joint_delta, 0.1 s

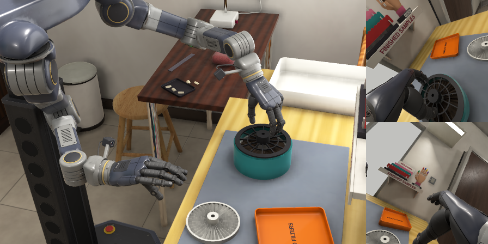R joints 67 -34 -22 123 80 -54 -82, 429 -236 180, 81 14 -57, 58 -5 81, 96, tips 15 -12 123, 21 106 124, 4 106 125, -13 107 122, -28 104 102. L joints 39 62 -74 89 52 -68 14, 568 115 143, 0 1 -100, -87 48 0, 65, tips 15 -6 125, 24 -87 125, 6 -87 125, -10 -41 66, -21 -39 59. Torso joints 618. Base. Camera 818 -1031 972, -33 75 -57, 93 36 -6

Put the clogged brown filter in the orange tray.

R500501500500500500500500 L496521522416692512185501i500500500m500500500l500500500 B500500500
